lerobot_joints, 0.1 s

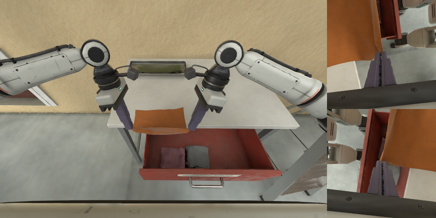R joints 68 37 -67 103 95 -99 -24, 382 -106 922, -27 22 -94, 96 2 -27, 1. L joints 79 40 -81 103 101 -92 -28, 388 131 919, -26 -17 -95, -96 2 26, 3. Torso joints 366. Base. Head 0 52. Camera 145 0 1328, 62 0 -79, 0 -100 0
{"right_j1.pos": 68.1, "right_j2.pos": 36.6, "right_j3.pos": -66.6, "right_j4.pos": 103.4, "right_j5.pos": 95.1, "right_j6.pos": -98.8, "right_j7.pos": -24.3, "right_grip.pos": 1, "left_j1.pos": 79.4, "left_j2.pos": 40.5, "left_j3.pos": -81.1, "left_j4.pos": 102.7, "left_j5.pos": 100.7, "left_j6.pos": -92.4, "left_j7.pos": -27.7, "left_grip.pos": 2, "t1.pos": 366.5, "forward.pos": 0.0, "left.pos": 0.0, "turn_left.pos": 0.0, "pan.pos": 0.1, "tilt.pos": 51.9}

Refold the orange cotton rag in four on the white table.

{"right_j1.pos": 67.9, "right_j2.pos": 36.4, "right_j3.pos": -66.9, "right_j4.pos": 103.2, "right_j5.pos": 96.3, "right_j6.pos": -100.0, "right_j7.pos": -23.7, "right_grip.pos": 0, "left_j1.pos": 79.5, "left_j2.pos": 39.7, "left_j3.pos": -81.5, "left_j4.pos": 100.9, "left_j5.pos": 101.5, "left_j6.pos": -94.0, "left_j7.pos": -28.4, "left_grip.pos": 4, "t1.pos": 366.4, "forward.pos": -0.1, "left.pos": 0.0, "turn_left.pos": 0.0, "pan.pos": 0.1, "tilt.pos": 52.1}
